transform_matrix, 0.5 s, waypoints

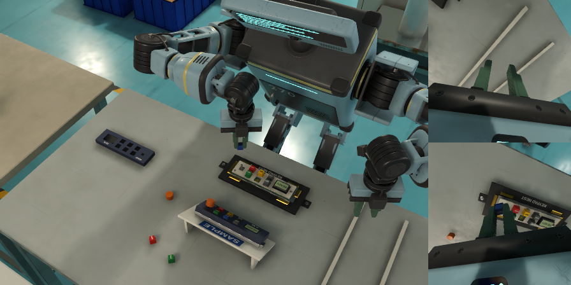R 399 -44 101, -2 -1 -100, -55 83 0, 13. L 453 339 128, -1 0 -100, -49 87 1, 30. Base. Camera 1125 365 1042, -55 -38 -75, -54 84 -3
right matrix: -0.834 -0.552 -0.016 0.399 -0.552 0.834 -0.014 -0.044 0.021 -0.003 -1.000 0.101; gripper: 0.013
left matrix: -0.871 -0.491 -0.008 0.453 -0.491 0.871 0.002 0.339 0.006 0.006 -1.000 0.128; gripper: 0.030
base: 0.000 0.000 0.000

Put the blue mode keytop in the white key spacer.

right matrix: -1.000 -0.007 -0.005 0.435 -0.007 1.000 0.003 0.036 0.005 0.003 -1.000 0.057; gripper: 0.008
left matrix: -0.871 -0.491 -0.008 0.453 -0.491 0.871 0.001 0.339 0.006 0.005 -1.000 0.128
